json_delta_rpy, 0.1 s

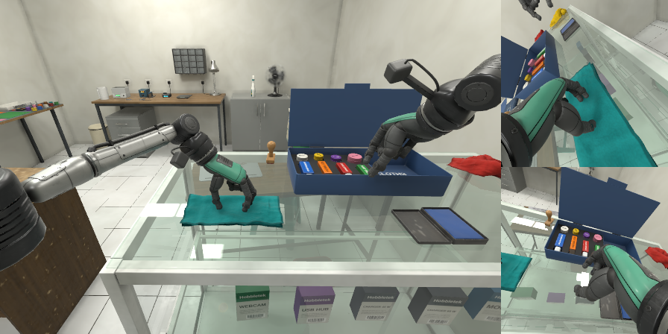R 555 -255 153, 9 33 -94, 97 -26 0, 25, tips 15 19 125, 15 75 126, 6 43 74, -10 40 66, -21 39 59. L 597 46 16, 0 0 -100, 1 100 0, 50, tips 15 -14 124, 24 -79 126, 7 -79 125, -10 -40 66, -21 -39 60. Base. Head 0 23. Camera 128 0 369, 89 0 -46, 0 -100 0

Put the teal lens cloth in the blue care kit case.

{"right": {"grip": 0.26}, "left": {"position": {"x": 0.1, "y": 0.3, "z": 0.0}, "rotation": {"roll": -0.3, "pitch": 0.0, "yaw": 0.0}, "grip": 0.50, "thumb": {"thumb_x": 0.0, "thumb_y": -3.1, "thumb_z": 0.0}, "index": {"index_x": 0.0, "index_y": 2.7, "index_z": 0.0}, "middle": {"middle_x": 0.0, "middle_y": 2.7, "middle_z": -0.1}}}
